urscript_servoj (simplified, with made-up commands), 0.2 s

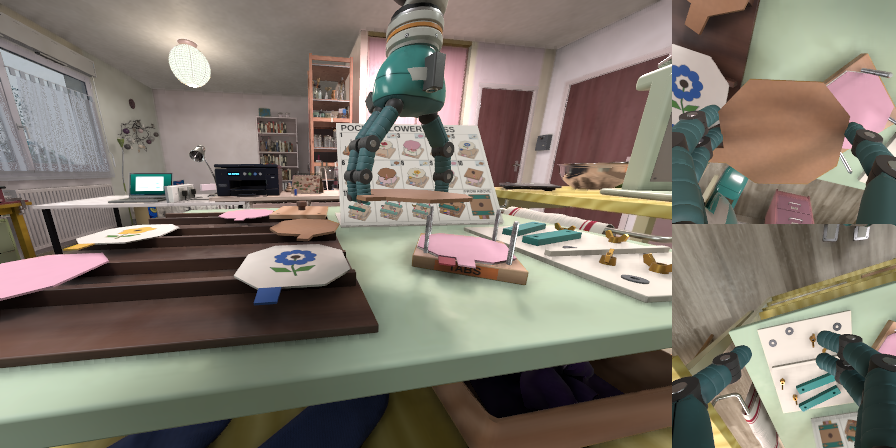R joints 133 112 -83 111 111 -104 -60, 404 -420 996, 0 0 -100, -1 100 0, 60, tips 0 -39 145, 12 38 146, -12 38 146. L joints 145 35 -101 88 -60 75 14, 478 -50 906, -1 0 -100, 48 -88 -1, 113, tips 0 65 146, 12 -65 147, -12 -64 147. Torso joints 353. Base. Camera 184 9 925, 97 9 -23, 9 -100 0
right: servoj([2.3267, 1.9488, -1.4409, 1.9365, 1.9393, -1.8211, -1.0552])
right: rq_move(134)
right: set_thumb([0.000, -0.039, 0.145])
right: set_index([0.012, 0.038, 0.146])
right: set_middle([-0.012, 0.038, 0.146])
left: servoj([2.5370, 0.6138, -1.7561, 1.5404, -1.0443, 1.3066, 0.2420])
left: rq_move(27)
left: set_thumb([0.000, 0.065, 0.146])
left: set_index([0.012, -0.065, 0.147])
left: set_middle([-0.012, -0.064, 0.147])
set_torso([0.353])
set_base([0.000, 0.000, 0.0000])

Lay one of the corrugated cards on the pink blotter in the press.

right: servoj([2.3282, 1.9504, -1.4396, 1.9357, 1.9405, -1.8225, -1.0564])
right: rq_move(133)
left: servoj([2.5681, 0.4803, -1.8097, 1.3589, -0.9721, 1.3008, 0.5045])
left: rq_move(57)
left: set_thumb([0.000, 0.061, 0.147])
left: set_index([0.012, -0.061, 0.147])
left: set_middle([-0.012, -0.060, 0.148])
